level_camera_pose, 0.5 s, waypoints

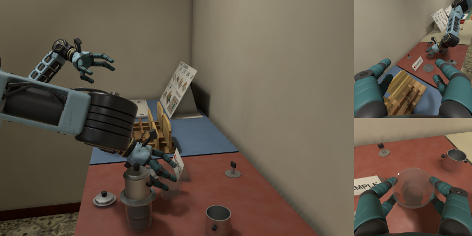R -25 420 731, 79 61 0, -1 1 -100, 61, tips 19 -38 131, 19 39 131, -19 39 131, -19 -37 131. L -287 164 1065, 80 30 -52, -60 32 -74, 88, tips 19 52 131, 19 -52 131, -19 -52 131, -19 52 131. Base. Camera 498, 0 32 95, 100 0 0
R494605433579561500499501400061t500500500i500500500m500500500r500500500 L428541516580530448440532426088t500500500i500500500m500500500r500500500 B500500500

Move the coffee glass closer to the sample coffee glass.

R493608433579561499498500400046t500511499i500483498m500483497r500517497
